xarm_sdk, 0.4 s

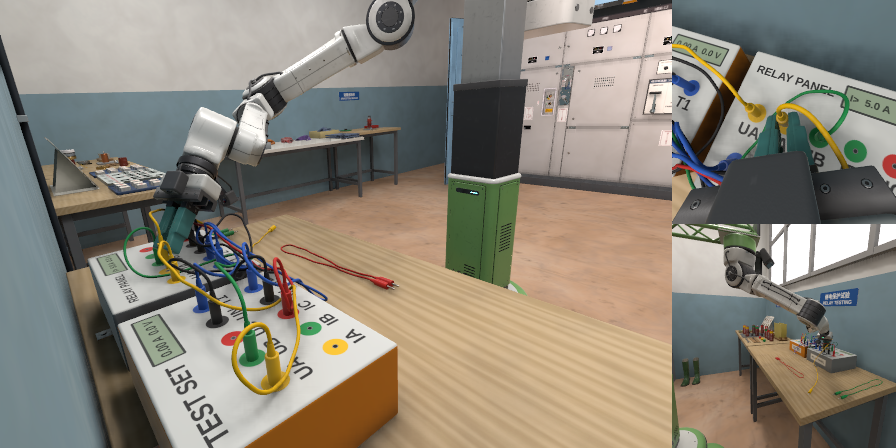R 939 124 137, 55 39 -74, 59 -81 1, 12. Base. Camera 1010 742 335, -52 -80 -31, -83 56 -6
arm.set_servo_cartesian([939.3, 123.7, 137.4, 179.2, -42.0, 36.4])
arm.set_gripper_position(104)
base.move(0.0, 0.0, 0.0)

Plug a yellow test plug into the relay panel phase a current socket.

arm.set_servo_cartesian([938.3, 123.3, 135.9, 179.3, -41.9, 36.4])
arm.set_gripper_position(4)
base.move(0.0, -0.2, 0.0)
